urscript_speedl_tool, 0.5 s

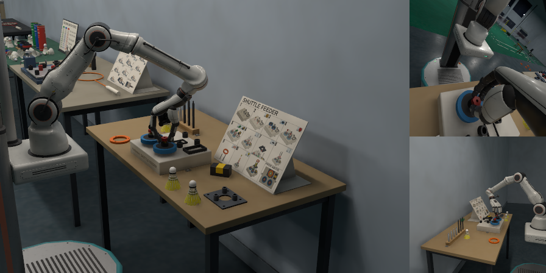R -167 749 2023, 0 100 -1, -97 0 23, 19, tips 21 46 176, 34 86 178, 9 87 177, -15 61 80, -31 59 72. Base. Camera 875, 0 35 94, 100 0 0

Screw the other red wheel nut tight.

speedl(in_tool([0.000, -0.001, -0.003, 0.00, 0.00, 0.20]), a=5)
rq_move(215)
set_thumb([-0.005, -0.060, 0.021])
set_index([0.005, 0.027, 0.008])
set_middle([0.001, 0.026, 0.010])
set_ring([0.000, 0.000, 0.000])
set_little([0.000, 0.000, 0.000])
set_base([0.000, 0.000, 0.000])
